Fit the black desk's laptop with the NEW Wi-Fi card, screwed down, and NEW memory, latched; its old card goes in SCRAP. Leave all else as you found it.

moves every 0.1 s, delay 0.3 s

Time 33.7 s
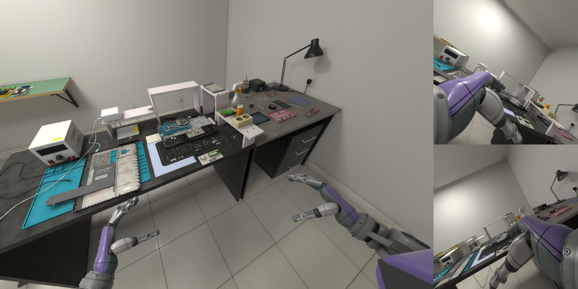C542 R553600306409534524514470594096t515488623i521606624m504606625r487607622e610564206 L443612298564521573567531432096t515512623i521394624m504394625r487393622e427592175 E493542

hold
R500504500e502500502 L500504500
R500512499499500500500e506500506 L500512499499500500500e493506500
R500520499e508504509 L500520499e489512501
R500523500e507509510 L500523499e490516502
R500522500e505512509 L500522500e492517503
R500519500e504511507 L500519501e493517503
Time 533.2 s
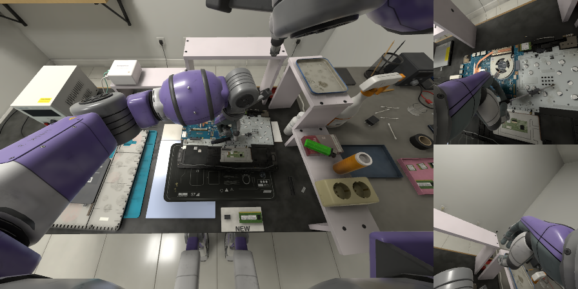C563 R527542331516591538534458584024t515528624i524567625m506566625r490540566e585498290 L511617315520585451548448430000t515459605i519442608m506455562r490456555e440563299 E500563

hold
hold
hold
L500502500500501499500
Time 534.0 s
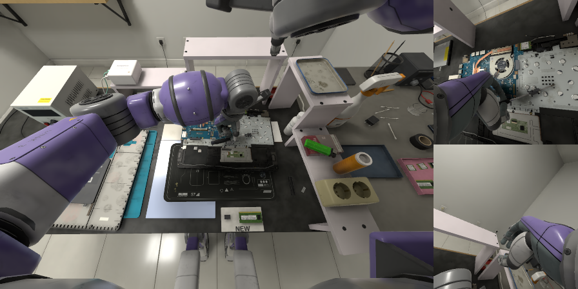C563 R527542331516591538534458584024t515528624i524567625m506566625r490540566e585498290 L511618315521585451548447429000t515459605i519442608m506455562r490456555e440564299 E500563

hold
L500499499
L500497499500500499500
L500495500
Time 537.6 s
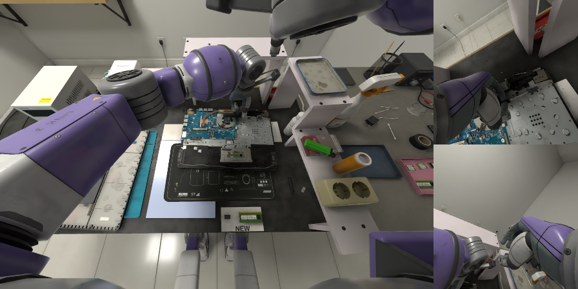C563 R527543331516591538534458584024t515528624i524567625m506566625r490540566e585498290 L522618340510585448514447416000t517460606i519443607m506455562r490456555e458554303 E500563

L500505499
hold
hold
L499503499
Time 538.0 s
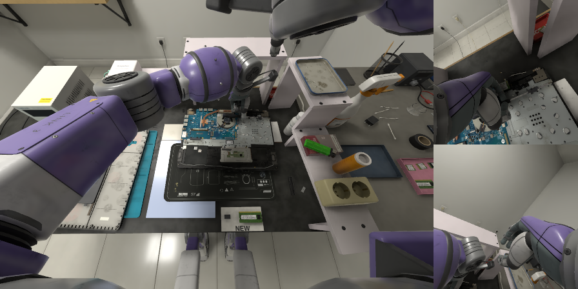C563 R527543331516591538534458584024t515528624i524567625m506566625r490540566e585498290 L522619341511585448512447416000t517460606i519443607m506455562r490456555e456554303 E500563

L499501499
L500500500498500500500
L500498500
hold
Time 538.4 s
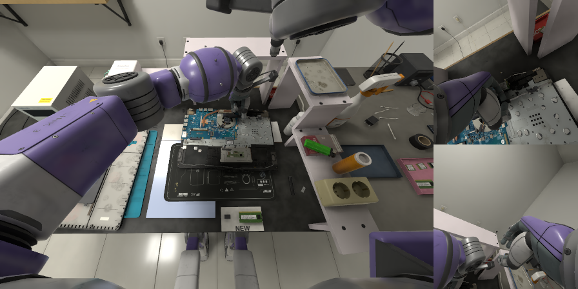C563 R527543331516591538534458584024t515528624i524567625m506566625r490540566e585498290 L522619341511585449512448416000t517460606i519443607m506455562r490456555e456555303 E500563

hold
hold
hold
hold
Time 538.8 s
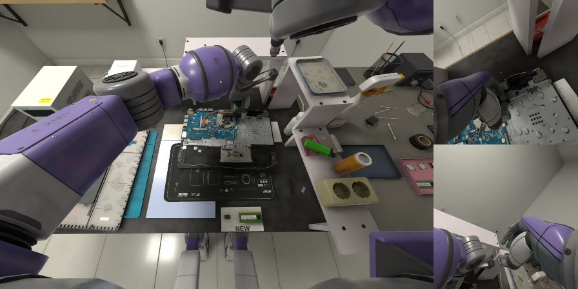C563 R527543331516591538534458584024t515528624i524567625m506566625r490540566e585498290 L522618340512584448512446416000t517460606i519443607m506455562r490456555e456554303 E500563

hold
hold
hold
hold
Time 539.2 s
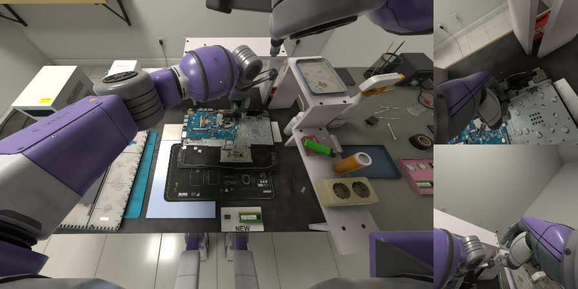C563 R527543331516591538534458584024t515528624i524567625m506566625r490540566e585498290 L522618340512584447512446416000t517460606i519443607m506455562r490456555e456554303 E500563

hold
hold
hold
hold
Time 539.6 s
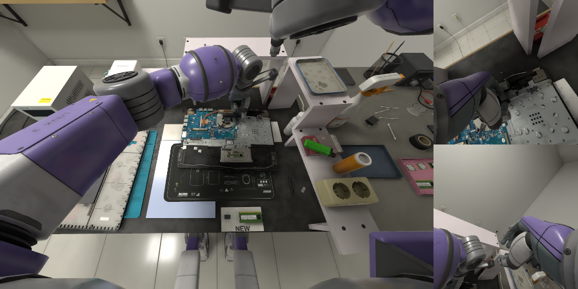C563 R527543331516591538534458584024t515528624i524567625m506566625r490540566e585498290 L522618340511584447512446416000t517460606i519443607m506455562r490456555e456554303 E500563

hold
L500501500500503499500
L500502501500505498500
L499504501500503498500
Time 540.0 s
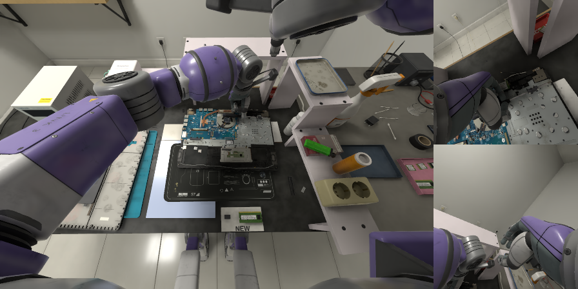C563 R527543331516591538534458584024t515528624i524567625m506566625r490540566e585498290 L522618340511584447512446416000t517460606i519443607m506455562r490456555e456554303 E500563

L500505501500501498500
L500505501t507476484i508526475
L500506500
hold
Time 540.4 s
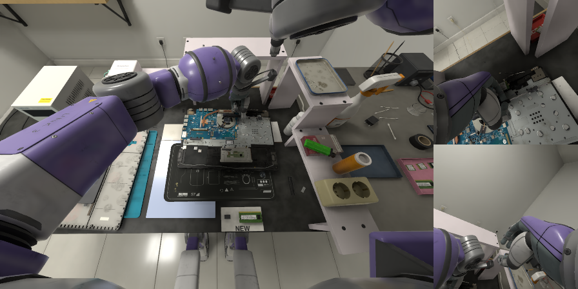C563 R527543331516591538534458584024t515528624i524567625m506566625r490540566e585498290 L522619341511584447507446416000t517460606i519443607m506455562r490456555e456555303 E500563

hold
L500504500
L500502500
L500501500
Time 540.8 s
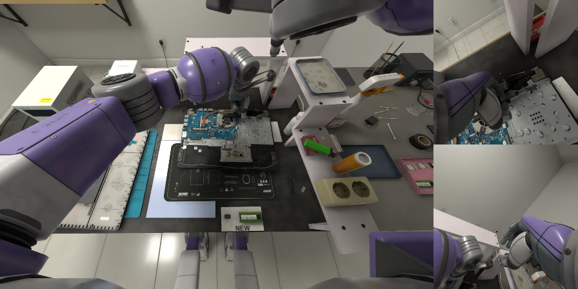C563 R527543331516591538534458584024t515528624i524567625m506566625r490540566e585498290 L522619341512585448506447415000t519461606i519444607m506455562r490456555e455555303 E500563

L500499500
hold
hold
hold
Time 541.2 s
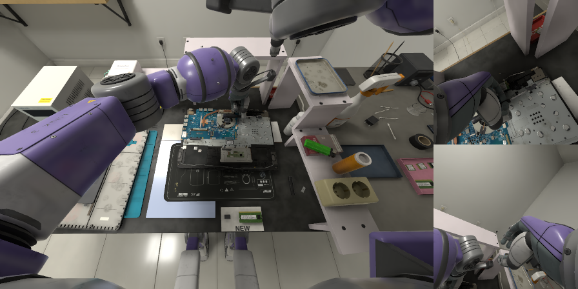C563 R527543331516591538534458584024t515528624i524567625m506566625r490540566e585498290 L522619341512584448506447416000t519460606i519444607m506455562r490456555e455555303 E500563

hold
hold
L500498500
L500497500
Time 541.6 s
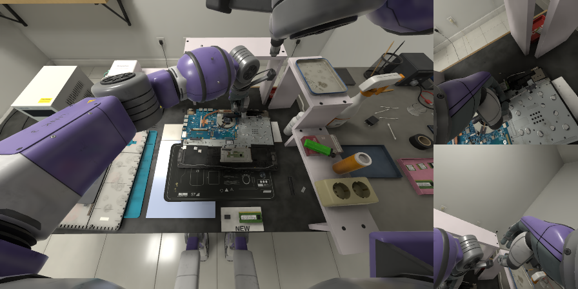C563 R527543331516591538534458584024t515528624i524567625m506566625r490540566e585498290 L522618341512584447506446416000t519460606i519443607m506455562r490456555e455555303 E500563

L500495500503501500500
L500495500507501500500
L501496500514502500500
L501498500519504500500
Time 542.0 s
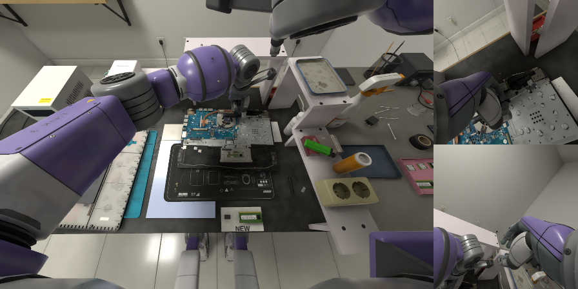C563 R527543331516591538534458584024t515528624i524567625m506566625r490540566e585498290 L522618341512584447506446416000t519460606i519443607m506455562r490456555e455555303 E500563

L501499499520505499500e482500501
L501499499521504499500
L501499499521504499500
L501500499522504499500
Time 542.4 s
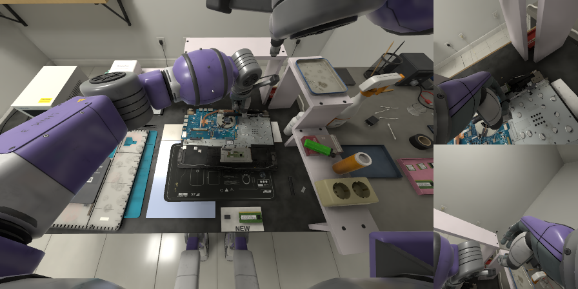C563 R527543331516591538534458584024t515528624i524567625m506566625r490540566e585498290 L522616341510593463503463407000t519460606i519443607m506455562r490456555e449555303 E500563

L501500499521504500500
L501501499521504500500
L501501499522505500500e495507496
L500501499522505500500
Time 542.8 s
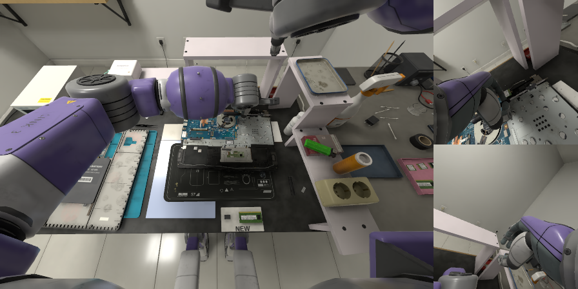C563 R527542331516591538534458584024t515528624i524567625m506566625r490540566e585498290 L522616342510599495496495400000t519460606i519443607m506455562r490456555e443556303 E500563

L500501500522504500500t504476484i507526476
L501502499522504499500e500511495
L501502500522504499500
L501502500520504500500
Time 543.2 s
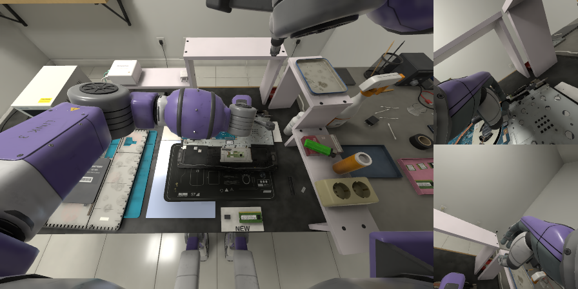C563 R527542331516591538534458584024t515528624i524567625m506566625r490540566e585498290 L523616343511596526489527404000t519460606i519443607m506455562r490456555e441560301 E500563

L500503500515503500500
L500504500510502500500
L500504500505501500500
L500503500
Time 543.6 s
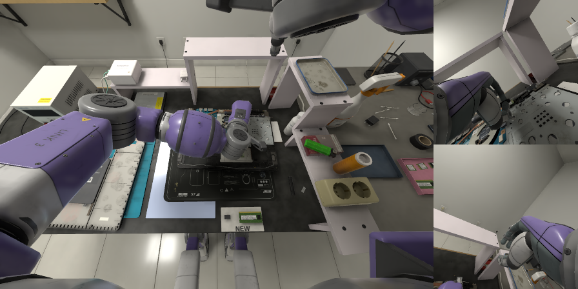C563 R527542331516591538534458584024t515528624i524567625m506566625r490540566e585498290 L523616344515583554484556419000t519460606i519443607m506455562r490456555e441565298 E500563

hold
hold
hold
hold
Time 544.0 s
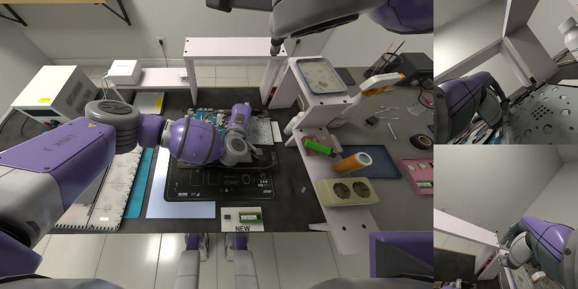C563 R527542331516591538534458584024t515528624i524567625m506566625r490540566e585498290 L523618344516577561483563425000t519460606i519443607m506455562r490456555e441567297 E500563

hold
L499499500499500501500
L497498501496500502500
L494497502493499503500e496490505
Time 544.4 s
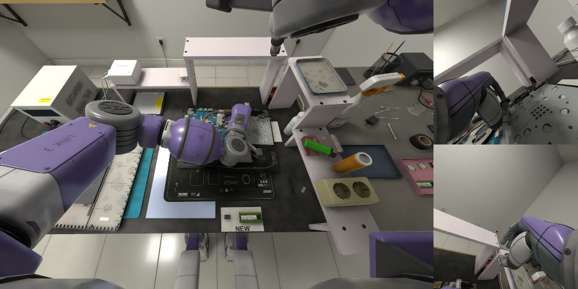C563 R527542331516591538534458584024t515528624i524567625m506566625r490540566e585498290 L523618344516578561483563424000t519460606i519443607m506455562r490456555e441567297 E500563

L492496502491498504500e495487506
L492496502490498505500e495487506
L493497502490499505500
L495498502492499503500
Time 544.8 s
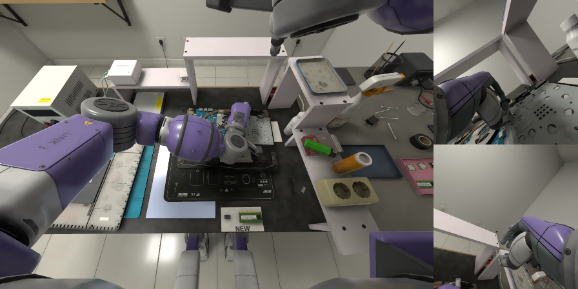C563 R527542331516591538534458584024t515528624i524567625m506566625r490540566e585498290 L522617344513581557481558421000t519460606i519443607m506455562r490456555e440565298 E500563

L496500501495499502500
L498501501
L500501500
L500502500
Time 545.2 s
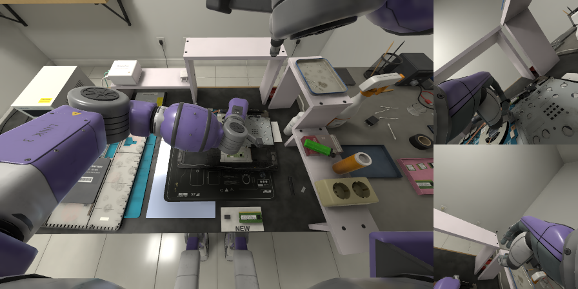C563 R527543331516591538534458584024t515528624i524567625m506566625r490540566e585498290 L519617345507588546480547414000t519460606i519443607m506455562r490456555e438561300 E500563

L500502500
hold
hold
L500500500
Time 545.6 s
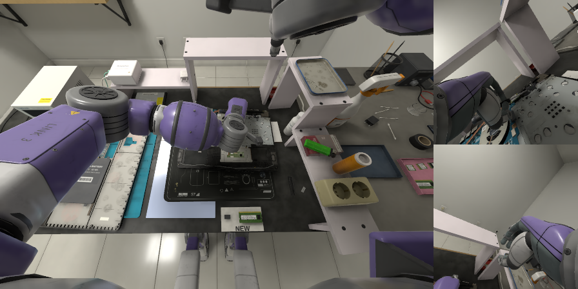C563 R527543331516591538534458584024t515528624i524567625m506566625r490540566e585498290 L518617345506590544480544412000t519460606i519443607m506455562r490456555e438561300 E500563

hold
hold
L500501500
L501502500
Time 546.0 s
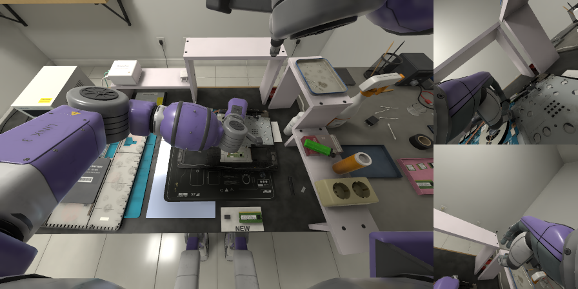C563 R527543331516591538534458584024t515528624i524567625m506566625r490540566e585498290 L518618345506590544480544412000t519460606i519443607m506455562r490456555e438561300 E500563

L501502500t503476483
hold
L500501500
hold
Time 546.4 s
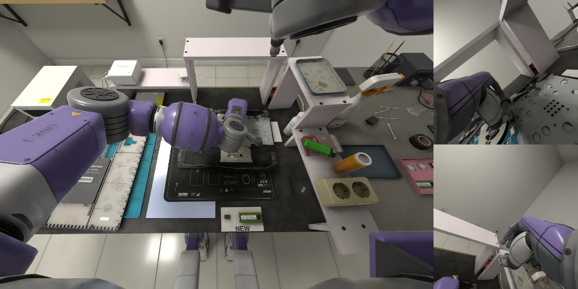C563 R527543331516591538534458584024t515528624i524567625m506566625r490540566e585498290 L518618345506590544480544412000t519460606i519443607m506455562r490456555e438561300 E500563

L500499500
L500497500
L500495500
L500494500
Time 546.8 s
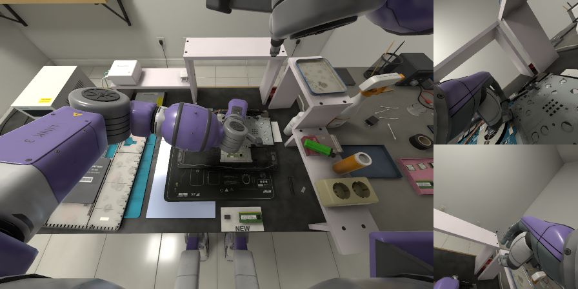C563 R527543331516591538534458584024t515528624i524567625m506566625r490540566e585498290 L518619345506590544480544412000t519460606i519443607m506455562r490456555e439561300 E500563

hold
hold
hold
hold
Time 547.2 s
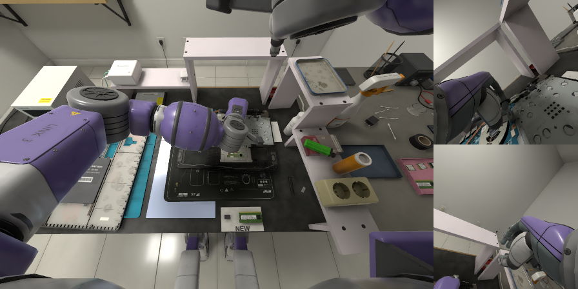C563 R527543331516591538534458584024t515528624i524567625m506566625r490540566e585498290 L518617345506590544480544412000t519460606i519443607m506455562r490456555e438561300 E500563

hold
L500500498501498500500
L500500496503495501500
L501500493505492501500e515507498
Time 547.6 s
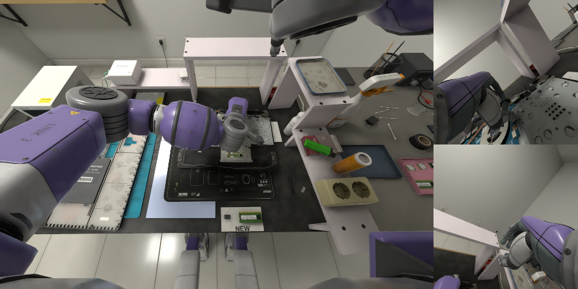C563 R527543331516591538534458584024t515528624i524567625m506566625r490540566e585498290 L518616345506590544480544412000t519460606i519443607m506455562r490456555e438560300 E500563

L502501491507489501500e520510497
L502501490508488502500
L502501490508488502500
L501500492506490501500
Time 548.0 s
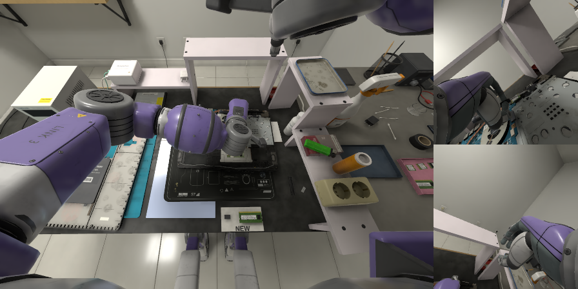C563 R527543331516591538534458584024t515528624i524567625m506566625r490540566e585498290 L518616343502588547485547413000t519460606i519443607m506455562r490456555e441562300 E500563

L501500494504494501500
L501502497502497500500
L500504500501499500500
L500504500
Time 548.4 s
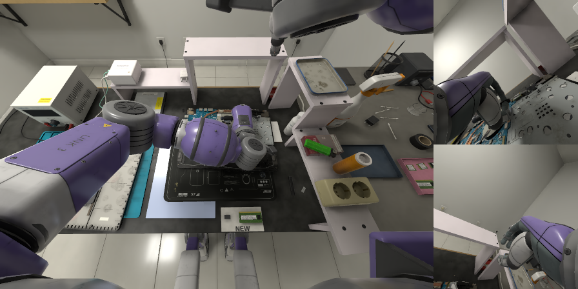C563 R527542331516591538534458584024t515528624i524567625m506566625r490540566e585498290 L518616339492582556499556417000t519460606i519443607m506455562r490456555e450568297 E500563

L500503500
hold
hold
hold
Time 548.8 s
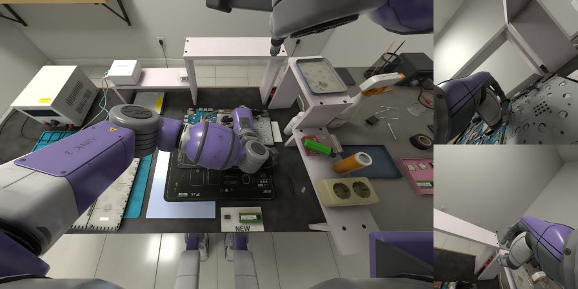C563 R527542331516591538534458584024t515528624i524567625m506566625r490540566e585498290 L519617339490581558501558419000t519460606i519443607m506455562r490456555e452569296 E500563

hold
hold
hold
hold
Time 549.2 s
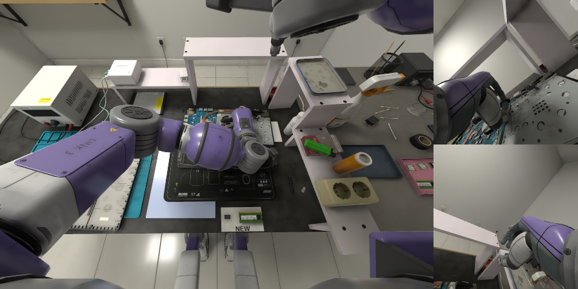C563 R527542331516591538534458584024t515528624i524567625m506566625r490540566e585498290 L519618339490581558501558419000t519460606i519443607m506455562r490456555e452569296 E500563

L500500500500500501500
hold
L500500500499500501500
hold
